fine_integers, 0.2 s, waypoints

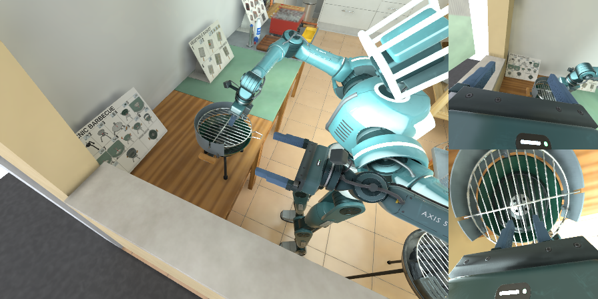R 527 -18 301, 27 -8 -96, -29 -96 0, 39. L 394 320 530, 95 -30 -7, -30 -95 1, 110. Base. Camera 445 649 941, 11 -61 -78, -98 -18 0
52680,-1832,30058,30425,-4455,4341,3869,39421,32013,53032,21313,-3154,19833,11000,0,0,0

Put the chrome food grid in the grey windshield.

49583,-3170,33156,30411,-4466,4317,4566,39409,31979,53018,21322,-3153,19833,11000,18,-17,3
